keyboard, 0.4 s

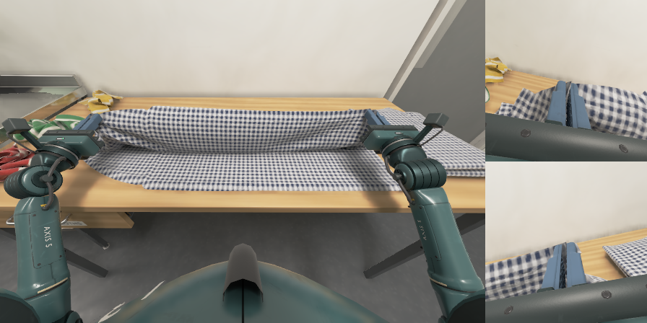R 373 233 446, 2 -14 99, 100 0 -2, 5. L -414 234 424, 1 -13 99, 100 -1 -1, 4. Base. Head 0 43. Camera 1201, 0 68 73, 100 0 0

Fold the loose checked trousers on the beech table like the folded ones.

R> f20 s33 i3 x3 L> f18 s20 i3 e2 x2
